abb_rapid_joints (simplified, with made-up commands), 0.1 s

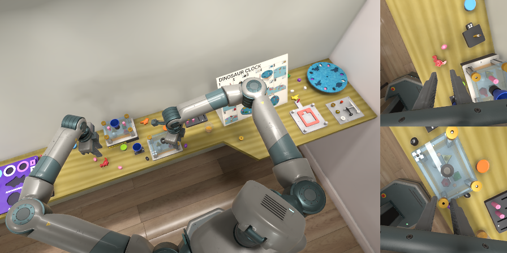R joints 92 12 -96 100 -89 84 -143, 550 36 936, 0 0 -100, 76 -64 0, 32. L joints 104 53 -107 91 -82 84 -68, 640 393 988, 0 0 -100, 97 -24 0, 31. Torso joints 705. Base. Camera 61 143 2041, 44 -16 -88, -40 -92 -3
T_ROB_R: MoveAbsJ [92.1,12.1,-96.3,99.5,-89.3,83.9,-142.5], v10, fine, tool0;
T_ROB_R: g_MoveTo 31.7;
T_ROB_L: MoveAbsJ [104.1,53.2,-107.1,91.2,-81.9,84.0,-67.7], v10, fine, tool0;
T_ROB_L: g_MoveTo 31.3;
Set_torso [705.1];
Set_base [0.0,0.0,0.0];

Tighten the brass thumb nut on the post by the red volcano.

T_ROB_R: MoveAbsJ [91.9,12.0,-96.1,99.5,-89.4,84.1,-164.8], v10, fine, tool0;
